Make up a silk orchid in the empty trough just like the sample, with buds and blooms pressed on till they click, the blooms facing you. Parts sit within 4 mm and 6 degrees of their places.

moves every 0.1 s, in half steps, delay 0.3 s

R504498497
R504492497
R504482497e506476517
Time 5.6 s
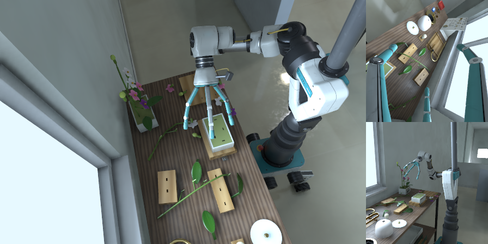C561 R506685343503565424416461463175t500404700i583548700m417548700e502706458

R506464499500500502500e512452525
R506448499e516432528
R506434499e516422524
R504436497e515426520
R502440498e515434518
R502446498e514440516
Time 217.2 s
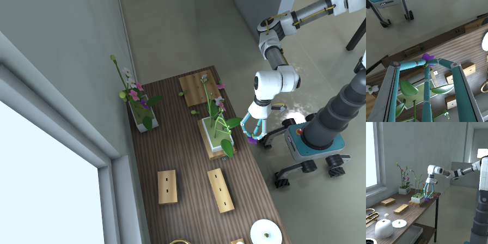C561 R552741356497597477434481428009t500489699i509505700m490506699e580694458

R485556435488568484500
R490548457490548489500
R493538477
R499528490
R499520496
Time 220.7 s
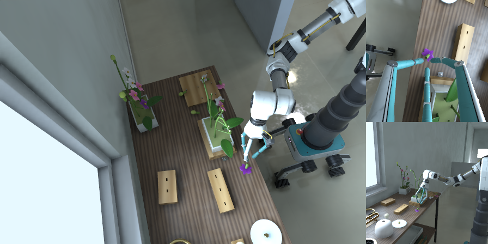C561 R547749338493594467400495506024t500482699i516509699m484509699e590707441

R523528519455494537500e571576617
R523528517457494536500
R522528513461494536500
R518522510468496529500
R513516506477498521500
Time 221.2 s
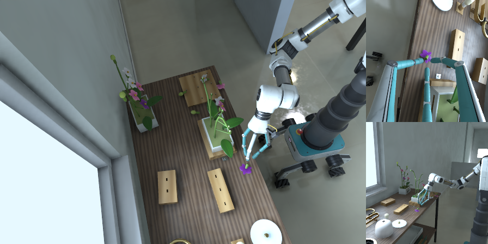C561 R548752340480584449402480506024t500482699i516509699m484509700e599718456

R508508503486498514500
R504504499493500507500
hold
hold
hold
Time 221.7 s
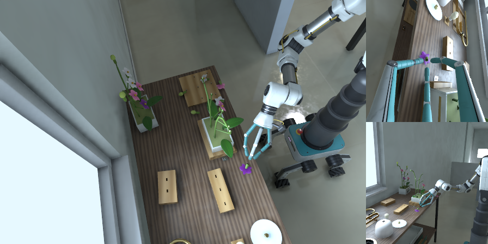C561 R550756341467566432407463509024t500482699i516509699m484509700e612728470

R502498500
hold
hold
hold
hold
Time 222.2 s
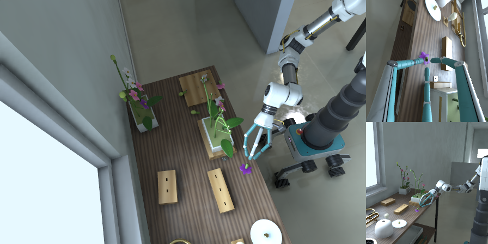C561 R550756341466564431408462510024t500482699i516509699m484509700e613728471

R498508488
R493520477500498502500
R488526469
R488526469
R490522473
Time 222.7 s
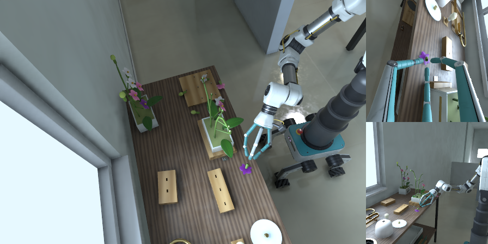C561 R550756341466564431408463510024t500482699i516509699m484509700e613728471

R493518477
R493514481
R496510486
hold
R501500496
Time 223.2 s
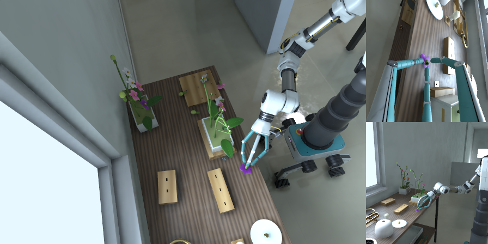C561 R547761335467564431408462509024t500482699i516509699m484509700e613729465

hold
R502498498t500503500i498499500m503498500
Rt500505500i496498500m505497500
hold
Rt500505500i496498500m505497500
